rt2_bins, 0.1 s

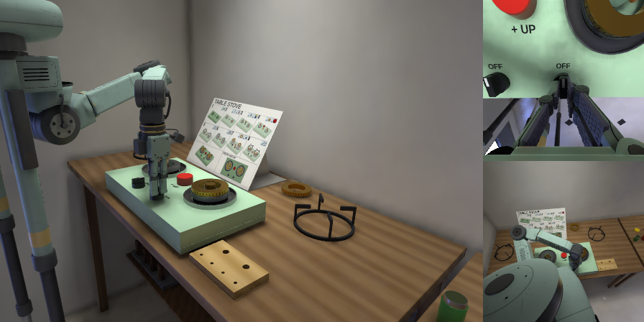R 350 -281 105, 0 0 -100, -22 -98 0, 11. Base. Camera -146 -943 445, 76 58 -31, 61 -79 3

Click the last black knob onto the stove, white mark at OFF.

0 128 128 126 128 128 128 254 128 128 128
